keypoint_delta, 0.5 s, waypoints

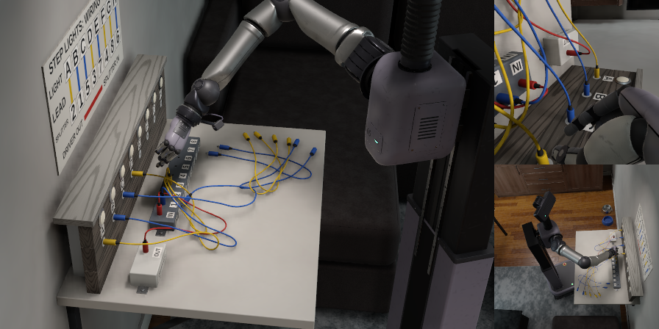R -194 1070 1571, -62 78 5, -9 0 -100, 6, tips 12 26 104, 13 52 106, 5 37 54, -8 35 49. Base. Camera 1213, 1 57 82, 100 -2 0

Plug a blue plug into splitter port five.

R615528527520518458534518468t500501500i500500500m500501506r500499506 B500500500
